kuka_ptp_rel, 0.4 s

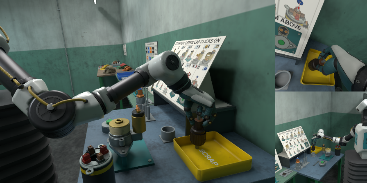R joints 23 43 85 22 -75 41, 523 -554 112, 7 7 -100, 73 -69 0, 19, tips 14 30 124, 23 64 125, 6 65 125, -11 43 56, -22 41 51. Torso joints 346. Base. Camera 56 -832 361, 60 75 -25, 77 -64 -7

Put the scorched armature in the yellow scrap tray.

PTP_REL {A1 -14.75, A2 14.44, A3 1.66, A4 21.77, A5 21.07, A6 9.88}
GRIP(4.4)
